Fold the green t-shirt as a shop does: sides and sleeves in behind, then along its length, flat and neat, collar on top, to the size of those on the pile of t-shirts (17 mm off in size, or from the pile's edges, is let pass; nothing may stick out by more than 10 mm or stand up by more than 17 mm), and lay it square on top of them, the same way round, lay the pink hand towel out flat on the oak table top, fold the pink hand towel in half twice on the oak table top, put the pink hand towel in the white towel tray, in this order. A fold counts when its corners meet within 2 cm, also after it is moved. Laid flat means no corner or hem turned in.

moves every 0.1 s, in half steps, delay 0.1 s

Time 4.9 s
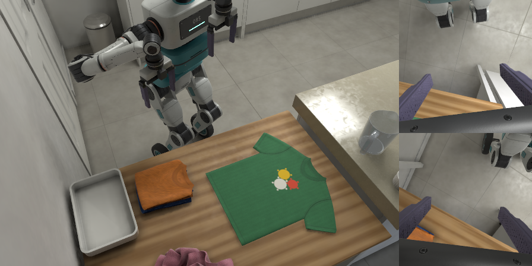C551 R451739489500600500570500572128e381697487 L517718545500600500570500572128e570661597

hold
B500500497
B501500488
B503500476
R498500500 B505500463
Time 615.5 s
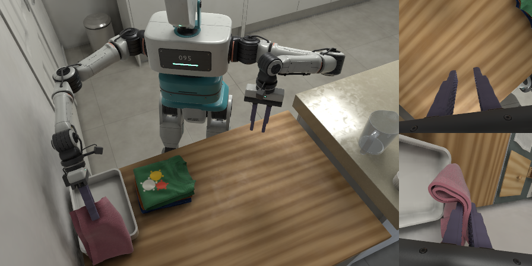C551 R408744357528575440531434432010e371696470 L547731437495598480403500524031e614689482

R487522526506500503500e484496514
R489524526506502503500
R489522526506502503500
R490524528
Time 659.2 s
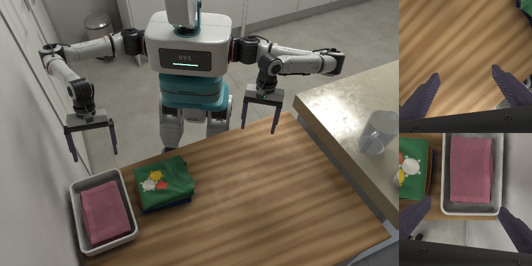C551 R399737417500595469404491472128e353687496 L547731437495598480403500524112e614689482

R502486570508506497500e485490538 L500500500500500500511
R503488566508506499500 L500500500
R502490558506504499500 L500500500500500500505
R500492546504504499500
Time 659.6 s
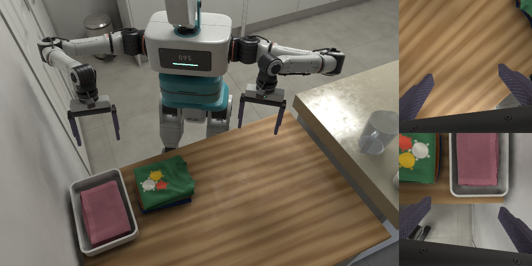C551 R399734429500596472403493476128e350686502 L547731437495598480403499524128e614689482

R500494532
R500498516502502500500
hold
R500500500502500500500
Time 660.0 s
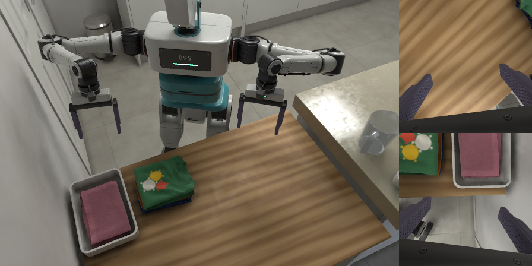C551 R399733435500596473403493478128e349686506 L547731437495598480403499524127e614689482

hold
hold
hold
hold
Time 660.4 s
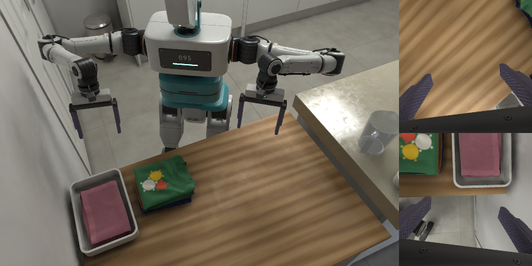C551 R399733435500596474403494478128e349686506 L547731437495598480403500524127e614689482

hold
hold
hold
hold
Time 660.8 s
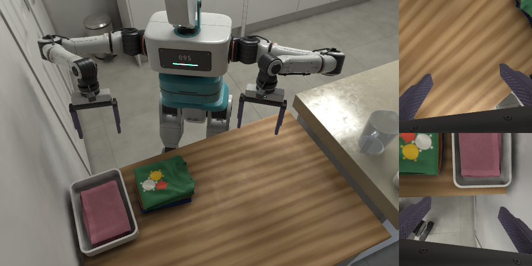C551 R399733435500596474403494478128e349686506 L547731437495598480403500524127e614689482

hold
hold
hold
hold
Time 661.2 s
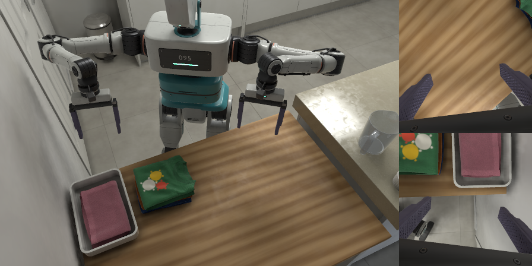C551 R399733435500596474403494478128e349686506 L547731437495598480403500524127e614689482

done
